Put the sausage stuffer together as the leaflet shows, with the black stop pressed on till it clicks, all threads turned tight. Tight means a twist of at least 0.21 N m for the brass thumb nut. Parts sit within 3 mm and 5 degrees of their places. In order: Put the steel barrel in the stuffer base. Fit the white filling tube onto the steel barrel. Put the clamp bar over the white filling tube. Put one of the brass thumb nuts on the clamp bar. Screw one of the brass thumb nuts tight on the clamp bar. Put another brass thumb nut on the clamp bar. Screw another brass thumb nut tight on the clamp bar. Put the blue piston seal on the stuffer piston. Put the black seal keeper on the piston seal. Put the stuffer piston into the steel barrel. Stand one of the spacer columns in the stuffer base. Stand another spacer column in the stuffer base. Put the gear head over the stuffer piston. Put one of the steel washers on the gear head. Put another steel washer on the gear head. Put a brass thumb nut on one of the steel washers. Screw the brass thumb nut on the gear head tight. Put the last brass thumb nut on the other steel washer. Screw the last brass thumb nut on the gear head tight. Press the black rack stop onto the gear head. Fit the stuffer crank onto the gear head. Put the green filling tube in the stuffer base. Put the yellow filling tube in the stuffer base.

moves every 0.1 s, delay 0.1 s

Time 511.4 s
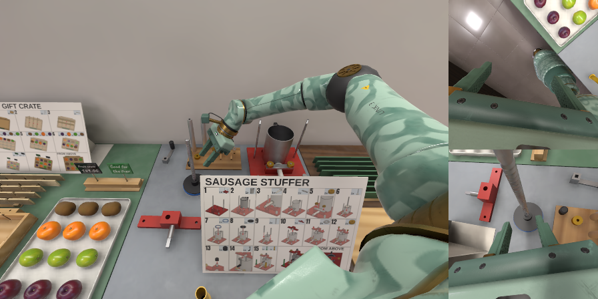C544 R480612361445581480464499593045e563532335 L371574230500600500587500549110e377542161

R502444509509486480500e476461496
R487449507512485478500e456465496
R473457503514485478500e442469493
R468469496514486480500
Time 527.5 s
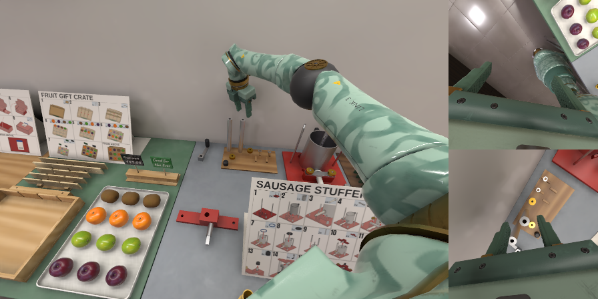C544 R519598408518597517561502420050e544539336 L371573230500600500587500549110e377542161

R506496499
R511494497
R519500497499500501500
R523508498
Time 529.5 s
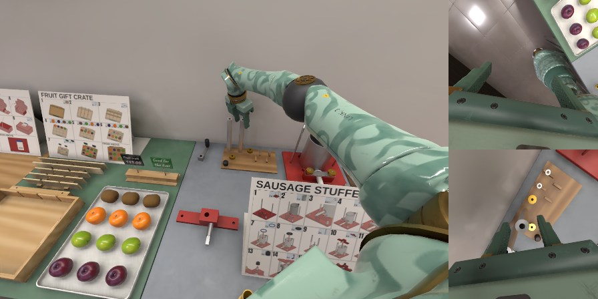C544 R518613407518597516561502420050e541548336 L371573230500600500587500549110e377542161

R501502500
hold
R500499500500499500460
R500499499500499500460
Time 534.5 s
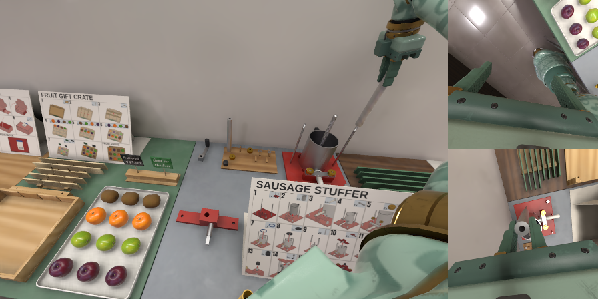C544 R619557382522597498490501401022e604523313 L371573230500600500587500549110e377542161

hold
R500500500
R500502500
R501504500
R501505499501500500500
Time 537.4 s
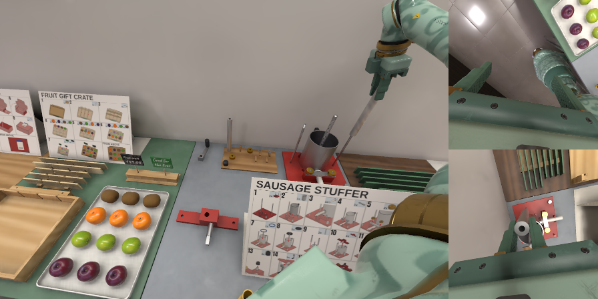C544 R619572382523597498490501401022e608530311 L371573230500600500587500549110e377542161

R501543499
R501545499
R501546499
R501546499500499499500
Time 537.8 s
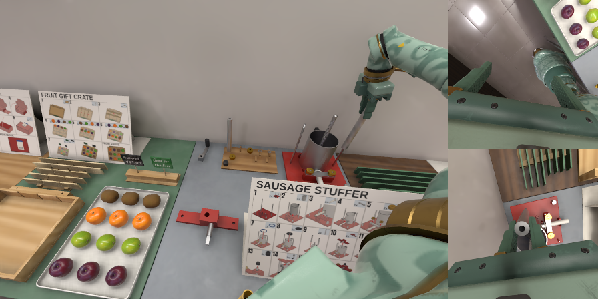C544 R619591382522598499489501401022e609536310 L371573230500600500587500549110e377542161

R501544499
R501541499
R501531499
R501521499
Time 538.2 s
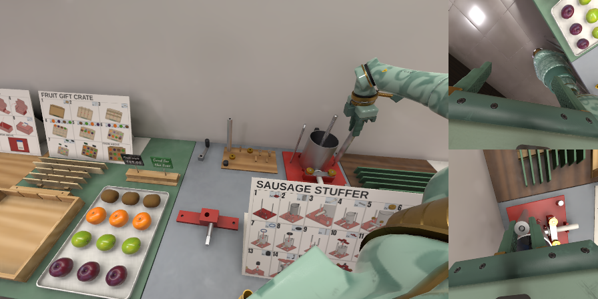C544 R619607382523597499490501401022e608539312 L371573230500600500587500549110e377542161

R501514499
R502510499
R502505499
hold
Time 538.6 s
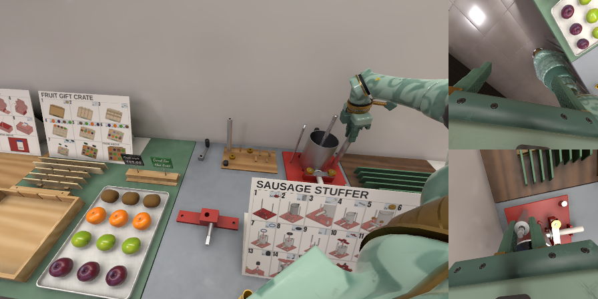C544 R619612382523597499490501401022e607540313 L371573230500600500587500549110e377542161

hold
R502500498500500500518
hold
R501500499
hold
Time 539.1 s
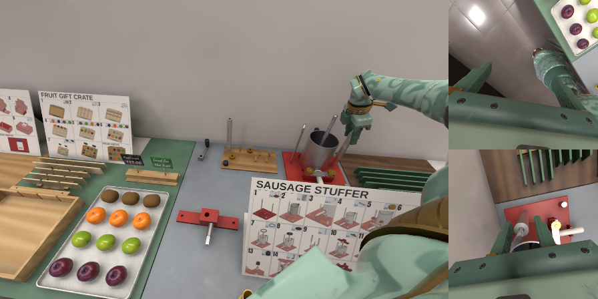C544 R620612382523597499490501401040e607540313 L371573230500600500587500549110e377542161

R499498500
R500492500
R500485500
R500473500
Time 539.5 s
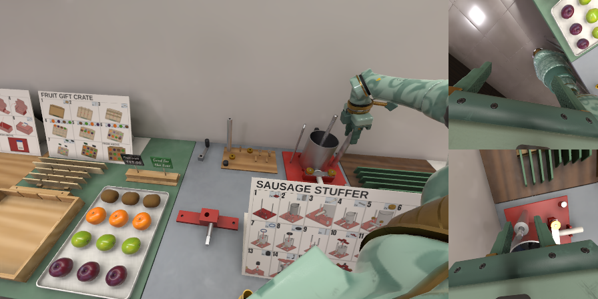C544 R620610382523597499490501401040e608540312 L371573230500600500587500549110e377542161

R499464500
R497459500
R491459501500499500510
R474464504500494499500e497488503 Le499500500
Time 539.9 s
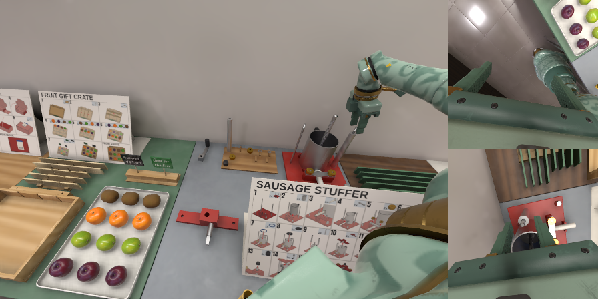C544 R619595382523597499490502400040e610537310 L371573230500600500587500549110e377542161

R456471507500489499500
R445477511500487499500
R441482512499486499500
R439488514499485499500
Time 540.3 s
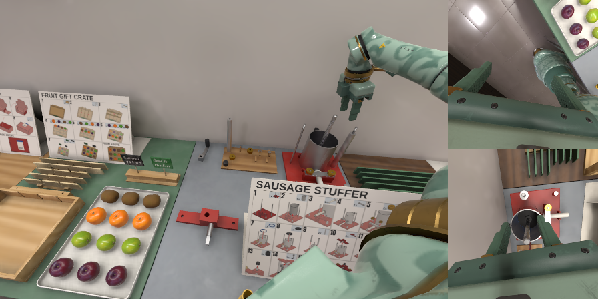C544 R600584385524597503506502400050e605532315 L371574230500600500587500549110e377543161

R438494515500484499500
R438500515501484499500
R439504516501484499500
R439509516501484499500e464495521
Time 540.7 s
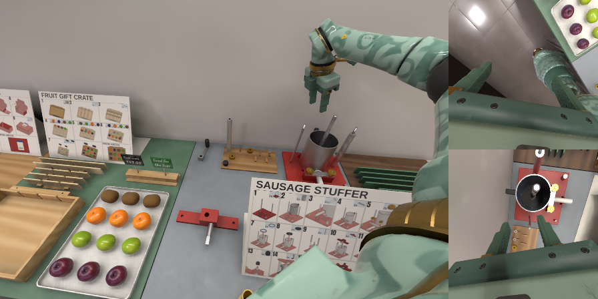C544 R574582391525596509529502404050e592528324 L371574230500600500587500549110e377542161

R440513517501484499500
R440515517501484500500
R441516516501484500500
R441517516501484499500
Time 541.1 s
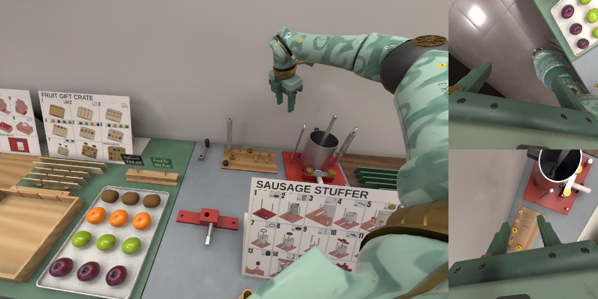C544 R549587398524596516550502413050e575529332 L371573230500600500587500549110e377542161

R440517516501484499500
R439517515502484499500
R441516514502484499500
R446513513502486499500
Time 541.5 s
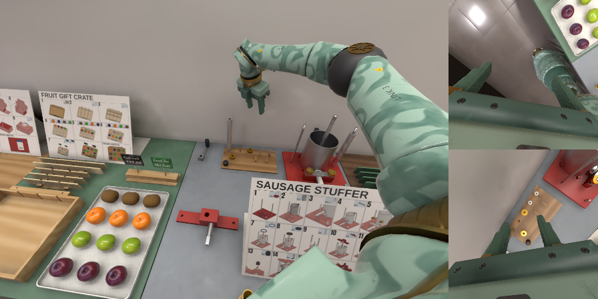C544 R523594405522595522568501427050e552534336 L371573230500600500587500549110e377542161

R453510511502488500500
R466506508502491500500
R480503505502495500500
R492501503
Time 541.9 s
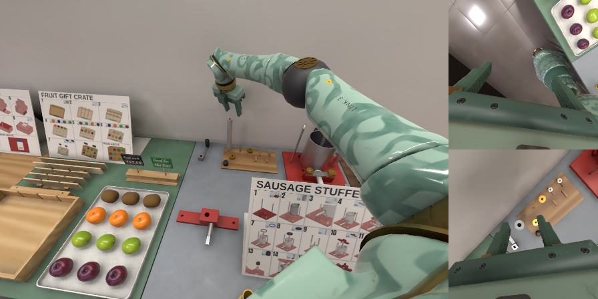C544 R506598409519594527579502438050e536539335 L371574230500600500587500549110e377542161

R498500502501499500500
hold
R501499500
hold
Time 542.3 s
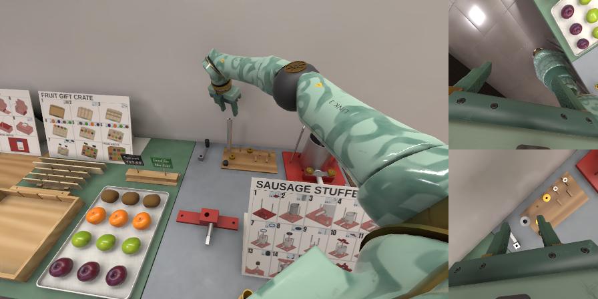C544 R504598410519594528580502440050e535539335 L371573230500600500587500549110e377542161

hold
hold
hold
R500505499
R500511499
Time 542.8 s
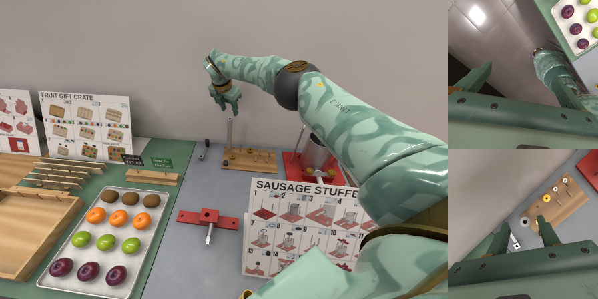C544 R505598410519594529580502440050e535539335 L371573230500600500587500549110e377542161

R500519499499500500500
R500524499
R501525499
R501523499
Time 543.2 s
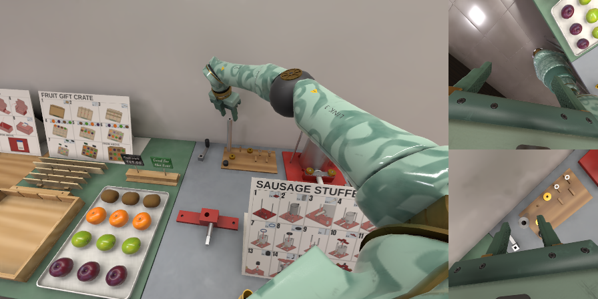C544 R505607409519594528580502439050e533545334 L371573230500600500587500549110e377542161

R500518499500500501500
R500513499
R500507499
R501502500
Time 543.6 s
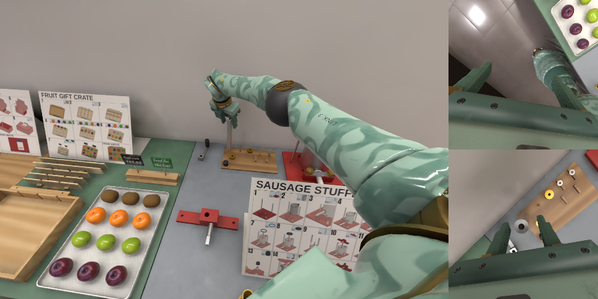C544 R504614409518594527580502439050e532549334 L371573230500600500587500549110e377542161

hold
R501499500500500500460
R500499500500500500460
R500499500500500500468
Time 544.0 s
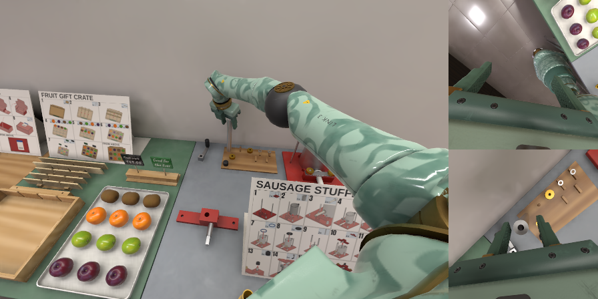C544 R505614409518594528580502439021e532549334 L371573230500600500587500549110e377542161

hold
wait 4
R500493499
R500486500
R501474500
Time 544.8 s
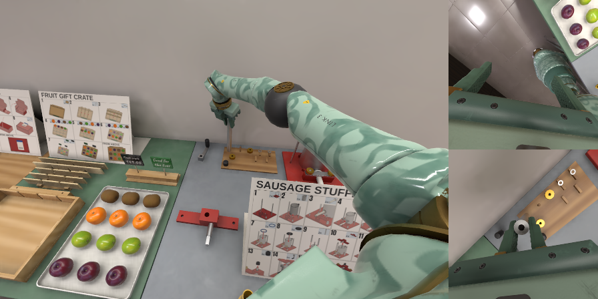C544 R504613409518594527580502439021e533547334 L371573230500600500587500549110e377542161

R503465499
R514459495
R527459490499500501500
R537459486
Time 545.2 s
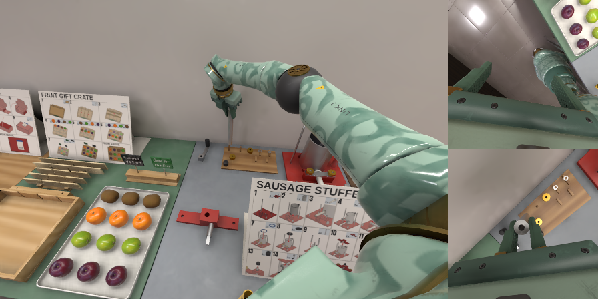C544 R508598408518594528580502440021e545536336 L371574230501600500587500549110e377542161

R542459484498500501500
R543459482
R543460481
R544461481499499500500
